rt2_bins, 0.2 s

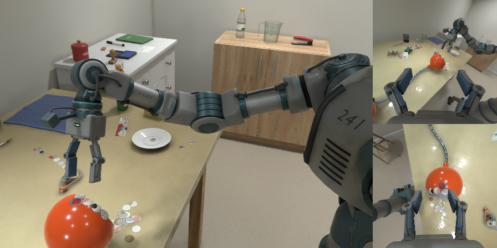R 596 22 230, -2 44 -90, 95 -27 -16, 60. L 461 414 360, 53 -82 -22, -80 -57 19, 96. Base. Camera 273 540 685, 16 -86 -49, -98 -19 2

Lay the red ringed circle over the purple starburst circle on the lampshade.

0 123 120 136 142 113 130 96 128 128 128 128 128 128 0 128 128 128
